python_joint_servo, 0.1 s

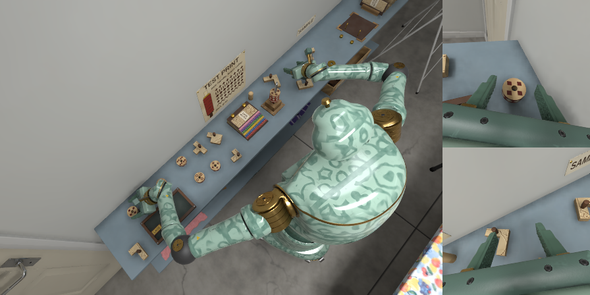R joints 69 65 -72 117 45 -73 -88, 589 -331 129, 79 -10 -61, -12 -99 0, 67. L joints 48 76 -62 88 44 -88 -47, 469 682 57, 24 81 -54, 96 -28 -1, 67. Torso joints 280. Base. Camera 29 382 1182, 36 -15 -92, -57 -82 -9
right.servo_j([1.201, 1.138, -1.265, 2.037, 0.788, -1.268, -1.536])
right.gripper.move(0.067)
left.servo_j([0.845, 1.320, -1.090, 1.529, 0.761, -1.533, -0.826])
left.gripper.move(0.067)
torso.move(0.280)
base.move(0.000, 0.000, 0.000)

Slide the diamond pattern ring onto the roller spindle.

left.servo_j([0.831, 1.279, -1.102, 1.451, 0.711, -1.467, -0.836])
